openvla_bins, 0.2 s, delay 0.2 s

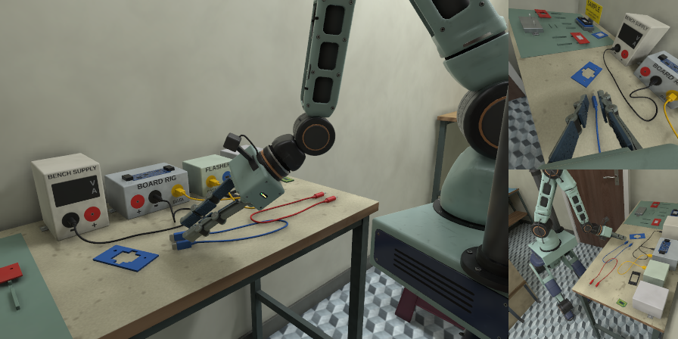R -115 105 669, -77 60 22, -28 -63 73, 24. Camera 340, -4 -96 -28

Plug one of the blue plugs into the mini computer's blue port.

128 128 128 128 128 128 44
